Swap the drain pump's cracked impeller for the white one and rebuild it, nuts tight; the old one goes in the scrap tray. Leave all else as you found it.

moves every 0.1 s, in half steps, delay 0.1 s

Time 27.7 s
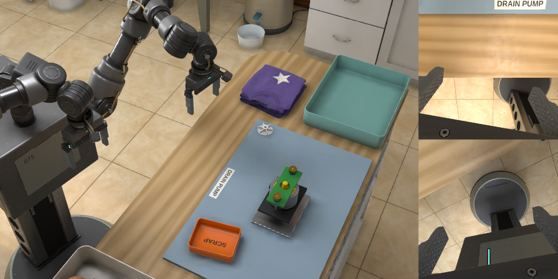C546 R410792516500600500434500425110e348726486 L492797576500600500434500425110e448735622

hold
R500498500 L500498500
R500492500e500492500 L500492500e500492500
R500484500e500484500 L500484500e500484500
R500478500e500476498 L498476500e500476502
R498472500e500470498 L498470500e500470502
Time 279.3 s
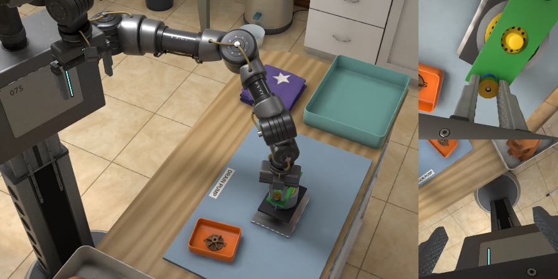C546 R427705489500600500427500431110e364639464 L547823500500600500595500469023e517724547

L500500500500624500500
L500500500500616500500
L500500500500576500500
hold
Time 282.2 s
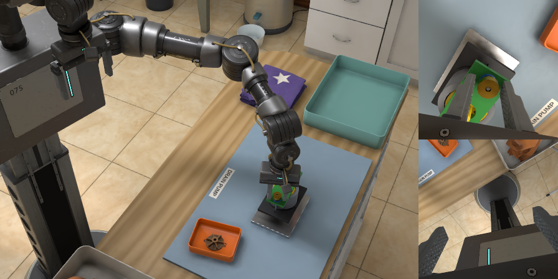C546 R427705489500600500427500431110e364639464 L547823500500600500400500503033e518732549

L500498500500378500500
L498498501500378500500e500500500
L498500501500376500500
L499500498498394501485
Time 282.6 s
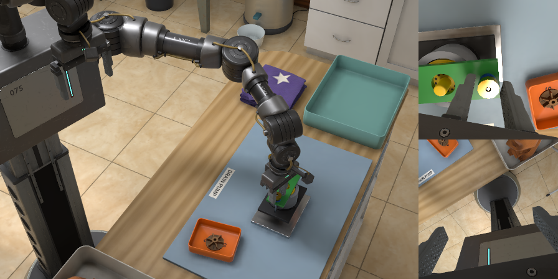C546 R427705489500600500427500431110e364639464 L547823501500600500435500424033e518732549

L500502500498474501500e501500504
L501500502500564500500
L500500500500614500500
L500500500500624500500
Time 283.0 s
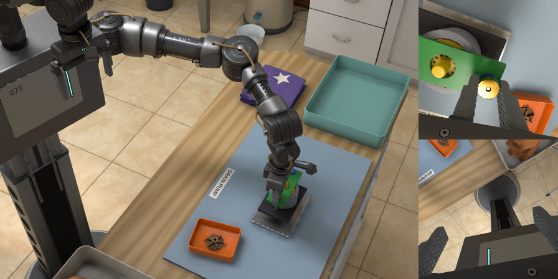C546 R427705489500600500427500431110e364639464 L547823500500600499453500412024e518732550

L500500500500626500492
L500500500502626499500e498474488
Re497498503 L500500500502624499500
L500500500500624500500
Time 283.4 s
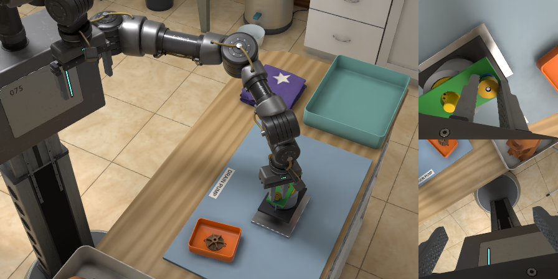C546 R427705490500600500427500431110e364640465 L547823500500600500402500482024e518728548

L500500500500624500500e499490496
L500500500500624500500e502500499
L500500500500624500500e502504501
L500500500500624500500
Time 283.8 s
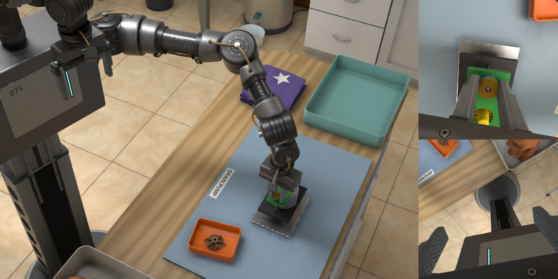C546 R427705489500600500427500431110e364639464 L547823500500600500424500565024e517725547

L500500500500624500500e502500499
L500500500500624500500e502504501
L500500500500624500500
L500500500500624500500e502500499
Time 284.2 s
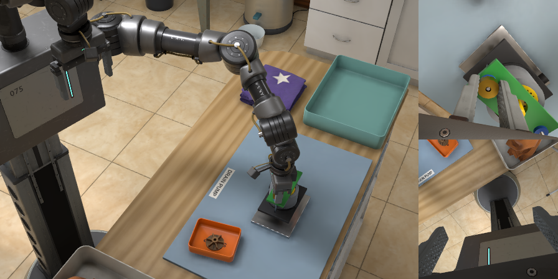C546 R427705489500600500427500431110e363639465 L547823500500600500503500600024e517725547

L500500500500624500500e503504501
L500500500500624500500e503504503
Re501498497 L500500500500624500500e501500504
L500500500500626500500
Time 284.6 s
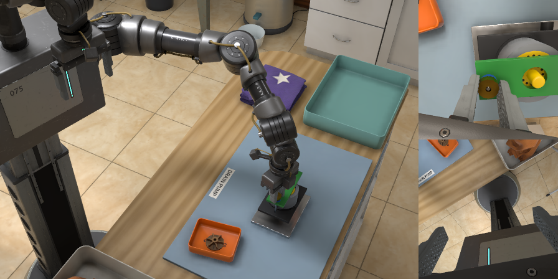C546 R427705489500600500427500431110e363639465 L547823500500600500579500561024e517725547

L500500500500624500500e500500500
L500500500500626500500e501508504
L500500500500624500500
L500500500500624500500
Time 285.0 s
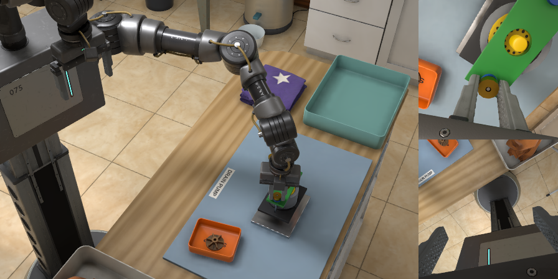C546 R427705489500600500427500431110e364639464 L547823500500600500597500476024e517725547

L500500500500624500500
L500500500500618500500
L501500502500574500500
L501500502500530500500
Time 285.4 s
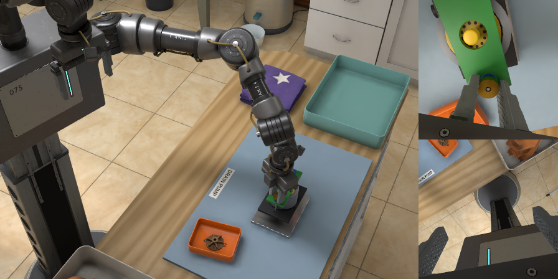C546 R427705489500600500427500431110e364639464 L547823500500600500544500410024e517721545

hold
hold
L500500500500450500510
L500500500500400500509
